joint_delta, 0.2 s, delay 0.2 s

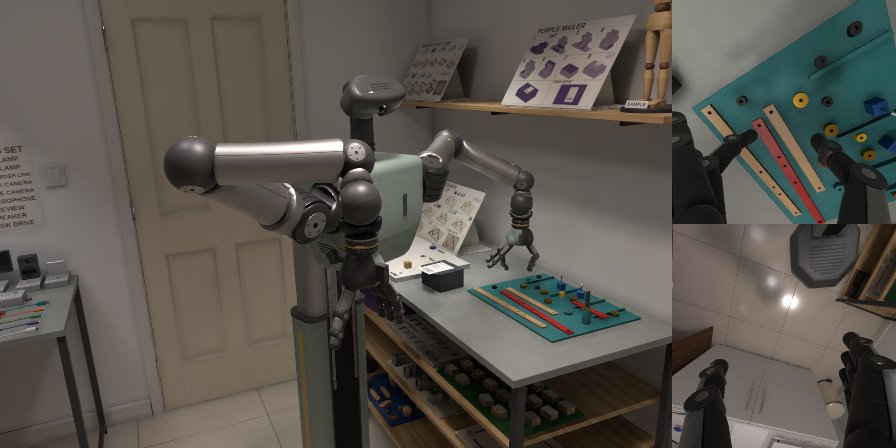R joints 162 61 -142 130 -84 32 56, 380 -349 349, 0 0 -100, 0 100 0, 126, tips 0 -75 145, 23 74 147, 0 74 147, -23 74 147. L joints 69 122 -100 97 -62 8 -80, 125 696 101, -2 0 -100, 84 54 -2, 61, tips 0 40 145, 23 -102 129, 0 -38 146, -23 -98 133. Torso joints 775. Base. Camera 1018 -992 800, -71 65 -27, 69 72 -5

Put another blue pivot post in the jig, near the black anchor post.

R502500501503499501502500 L501502499500502501498501t500500500i500500500m500500500r500495495 B518490481
